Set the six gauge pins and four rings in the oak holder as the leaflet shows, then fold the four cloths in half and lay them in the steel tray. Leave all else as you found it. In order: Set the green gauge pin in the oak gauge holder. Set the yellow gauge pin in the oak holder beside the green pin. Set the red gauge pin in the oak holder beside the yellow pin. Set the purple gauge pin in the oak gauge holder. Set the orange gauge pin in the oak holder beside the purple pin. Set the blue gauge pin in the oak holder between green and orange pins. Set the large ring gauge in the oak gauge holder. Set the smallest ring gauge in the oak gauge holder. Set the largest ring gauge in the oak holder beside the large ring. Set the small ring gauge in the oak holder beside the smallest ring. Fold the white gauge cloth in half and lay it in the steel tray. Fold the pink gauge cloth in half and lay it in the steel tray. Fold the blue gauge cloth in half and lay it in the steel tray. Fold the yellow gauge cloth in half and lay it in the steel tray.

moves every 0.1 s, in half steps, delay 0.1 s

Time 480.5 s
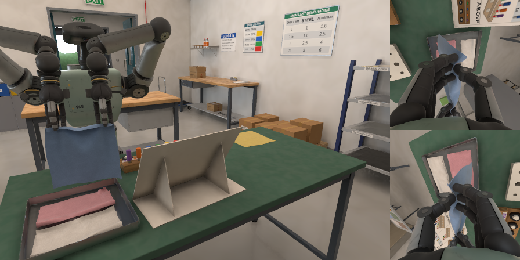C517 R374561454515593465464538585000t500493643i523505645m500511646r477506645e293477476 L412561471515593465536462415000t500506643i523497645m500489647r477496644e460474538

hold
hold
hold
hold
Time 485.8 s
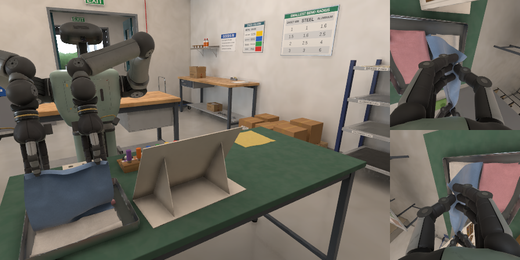C517 R384582407520592467453539579000t500493643i523505645m500511646r477506645e303494458 L420582429520592467547461421000t500506643i523497645m500489647r477496644e445491511

R514520477 L516520477
R514518477 L514520477e494518487
R515520479 L515520479498500501500e492516488
R515520479 L515520481e496520485
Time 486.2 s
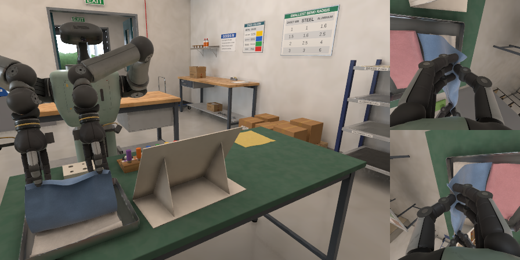C517 R387587401521592466453540579000t500493643i523505645m500511646r477506645e307498455 L423587423520592466547461421000t500506643i523497645m500489647r477496644e444495508

R515522479498500501500t500506498 L515522479
R516524477498500499500 L516524477498502499500
R516526477 L516524477
R515524479m500493498r500499499 L515524479
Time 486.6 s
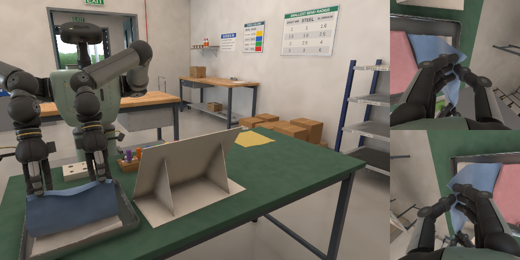C517 R391592396521592466453540579000t500493643i523505645m500511646r477506645e312502453 L427592417521592466547460421000t500506643i523497645m500489647r477496644e443500505

R515522479i500499499 L513524480
R514520482i500499500r500499500 L512522482
R510516485 L510516485e502538485
R507512490e514526492 L509512489
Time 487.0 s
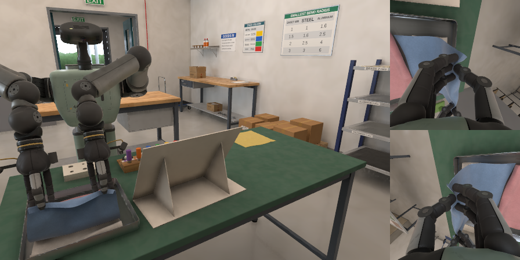C517 R394598390521591466453540579000t500493643i523504645m500511647r477505645e317506452 L430598412521591465546460421000t500506643i523497645m500489647r477496644e442505502

R507508494t500506497r500499500e510526491 L507508494
Rm500492498
hold
hold
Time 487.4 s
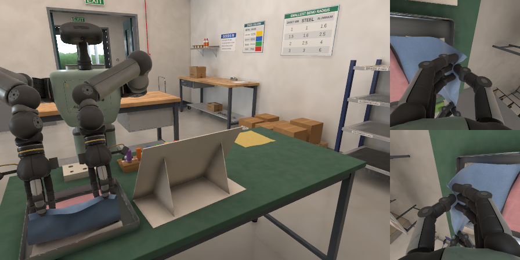C517 R395600388521592466453540579000t500493643i523504645m500511647r477505645e319510450 L431600410521591465546460421000t500506643i523497645m500489647r477496644e443509500

hold
Rt500507497
hold
Ri500499499 L502500501
hold
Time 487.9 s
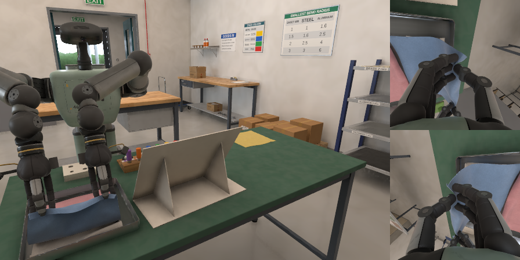C517 R395600388521591465453541579000t500493644i523504645m500511647r477505645e319510450 L431600410521591465546459421000t500506643i523497645m500489647r477496644e443509500

Ri500499500r500499500 L501498504
hold
hold
hold
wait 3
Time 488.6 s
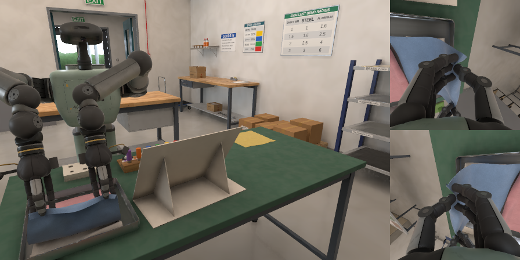C517 R395600388521591465453541579000t500493644i523503645m500511647r477504645e319510450 L431600410521591465546459421000t500506643i523497645m500489647r477496644e443509500

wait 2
R499500504 L499500504
R496502507 L498502507
R495504512 L495504512
R494506514 L494506514
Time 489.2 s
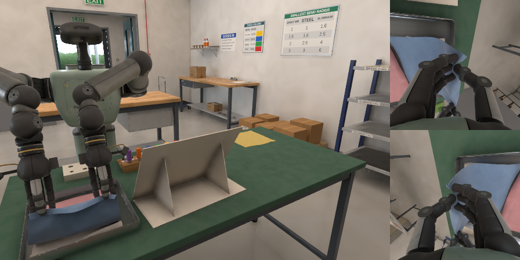C517 R395600389521591465453541579000t500493644i523503645m500511647r477504645e318510450 L431600410521591465546459421000t500506643i523497645m500489647r477496644e443509500

R490510517498500501500 L493510519
R488512518 L491514521
R489514520499500498500 L489514522498498499500
R489514522 L489514522
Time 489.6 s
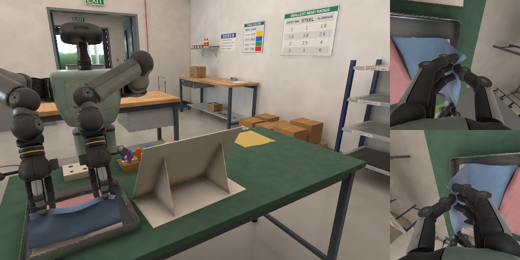C517 R393603392521591465453541578000t500493644i523503645m500511647r477504645e315510450 L429603413521591465546459421000t500506643i523497645m500489647r477496644e445509501

R486516523 L488516524
R488516522498500501500 L488516524
R489516520 L489518522
R491516519e488520493 L491516519
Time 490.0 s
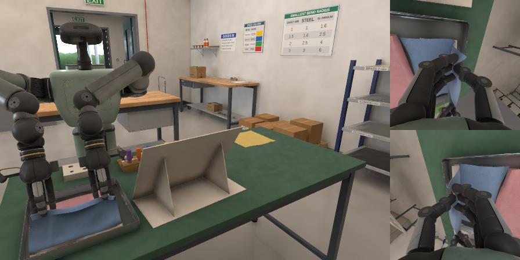C517 R390607396522591464454542578000t500493644i523503645m500511647r477504645e311512449 L427607418522591464547458422000t500506643i523497645m500489647r477496644e446509501

R490516517e485524492 L491516519
R488518516e488522493 L490518517
R490518517499500498500 L491520519498500499500
R491522519 L493520519
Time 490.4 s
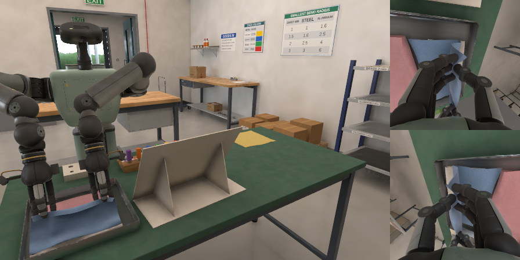C517 R388611399522591464454542578000t500493644i523503645m500511647r477504645e308515448 L424611421522591464547458422000t500506643i523497645m500489647r477496644e447511501

R489522520 L491524521
R488524518498500501500 L491526521
R490526517 L491524519
R490524517 L492522517
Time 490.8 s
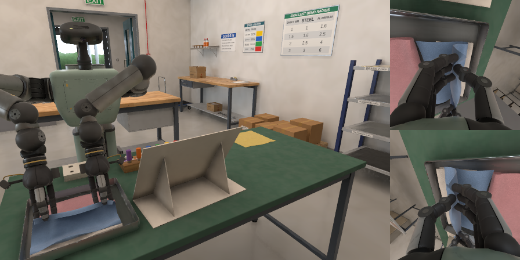C517 R386616403522590463454543578000t500493644i523503645m500511647r477504645e305518447 L422616425522590463546457422000t500506643i523497645m500489647r477496644e447513500

R490522517 L493522519
R492518517 L492520517
R494516514498500499500 L494518514498500501500
R497514511 L495514512
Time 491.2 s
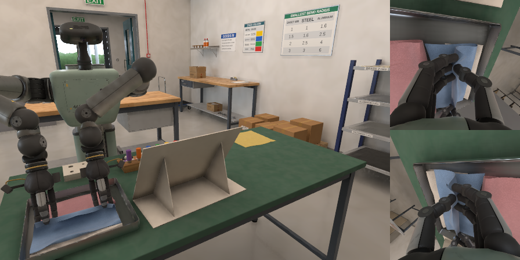C517 R383622406522590463454543578000t500493644i523503645m500511647r477504645e303521447 L421622428522590463546457423000t500506643i523497645m500489647r477496644e448515499

R496510507 L498508509
R497504505 L500504506
R499500504 L499502504
hold
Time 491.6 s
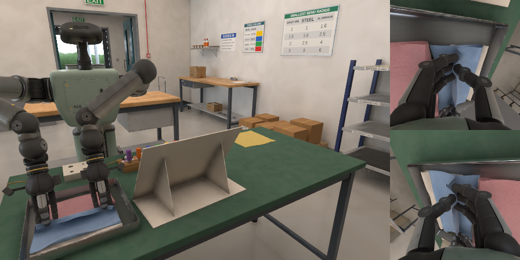C517 R382624407523590462454544577000t500493644i523503645m500511647r477504645e302522447 L420624430522590462546456423000t500506643i523497645m500489647r477496644e448517499

hold
R499498504 L500498506
L496498509
R498498507 L494498514
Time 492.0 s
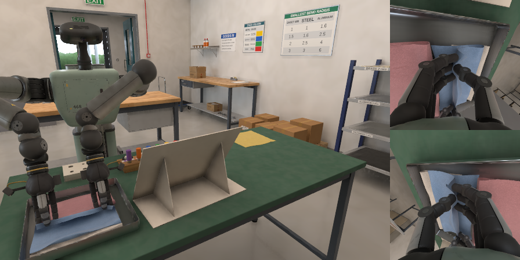C517 R382624408523590462454544577000t500493644i523503645m500511647r477504645e302522447 L420624431522590463546456423000t500506643i523497645m500489647r477496644e448517499

R498498507 L492498517
R498498507 L494498514
L495498512
hold
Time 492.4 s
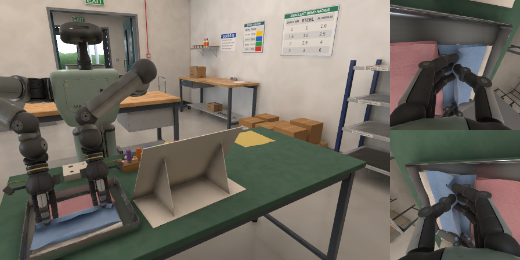C517 R382624409523590462454544577000t500493644i523503645m500511647r477504645e302522447 L418624433522590462546456423000t500506643i523497645m500489647r477496644e448517499

hold
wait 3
Rt500506498 Lt500495498i500499500m500507498r500499501
Rt500500499i500504500m500496498r500504500 Lt500501499i500495501m500503498r500496501
Rt500494500i500508501m500501499r500508501 Lt500507501i500491502m500500499r500493502
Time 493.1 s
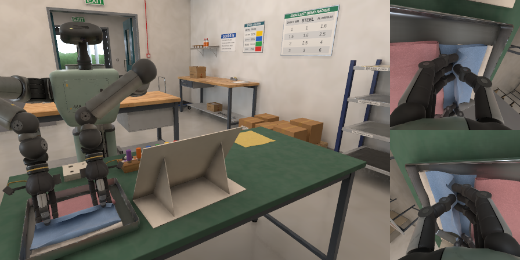C517 R382624409523590462454544577000t500493644i523503645m500511647r477504645e302522447 L418624433522590463546456423000t500506643i523497645m500489647r477495645e448516499

Rt500492501i500509502m500502499r500509502 Lt500508502i500491502m500498500r500492502
Rt500492502m500503500 Lt500508502m500497500
Rt500495501m500502500r500503501 Lt500505501m500498500
Rt500498500 Lt500502500
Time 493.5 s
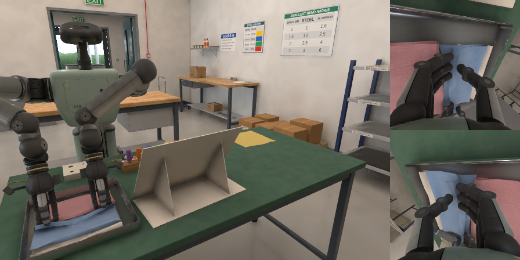C517 R382624409523590462454544577009t500486645i523512647m500513647r477513647e302522447 L418624433522590463546456423008t500513645i523488647m500487647r477488647e448516499

Ri500501500
Rt500498500i500503500m500503500r500503500 Lt500503500i500497500m500497500r500497500
R499496504
Rt500497500i500503500m500503500r500503500 L499496504i500497500r500497500e494496500
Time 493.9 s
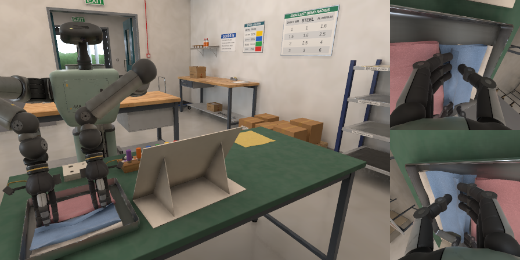C517 R382624409523590462454544577012t500485645i523514647m500514646r477514647e302522447 L418624433522590463546456423012t500516645i523486647m500486647r477486647e448516499

R499496504t500496500i500504500m500503500r500503500 L500496506t500504500i500496500m500497500r500497500
R498496507 L498496507t500503500i500497500
R498494507501500502500t500495500i500505500m500504500r500504500 L498496507t500505500i500496500m500496500r500496500
R498494507t500497500i500502500m500503500r500503500 L498496507502500499500t500502500i500498500m500498500r500498500
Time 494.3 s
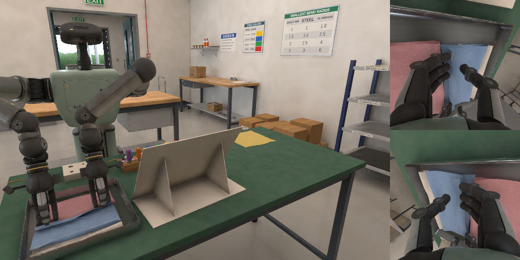C517 R381624410523590462454544577019t500481645i523518647m500517646r477517647e301522447 L417624434522590462546456423019t500519645i523482647m500483647r477483647e447515499

R498494509502500499500t500495500i500505500m500505500r500505500 L498494509t500505500i500495500m500495500r500495500
R496496509t500498500i500502500m500502500r500503500e502492501 L496494509t500502500i500498500m500498500r500498500
R495494512t500496500i500504500m500503500r500504500e502492501 L495494512t500504500i500496500m500496500r500496500
R494492514501500502500m500502500e498498501 L494494514501500502500t500502500i500498500m500498500r500498500
